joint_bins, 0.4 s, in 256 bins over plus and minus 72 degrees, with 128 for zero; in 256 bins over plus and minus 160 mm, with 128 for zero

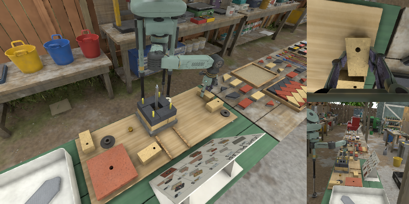R joints 18 102 -89 112 -78 86 -118, 585 286 52, 0 0 -100, -52 86 0, 54. Torso joints 617. Base. Camera 1303 -182 715, -70 9 -70, 12 99 1

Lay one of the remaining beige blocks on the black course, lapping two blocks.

128 130 131 127 131 130 128 93 128 128 128 128
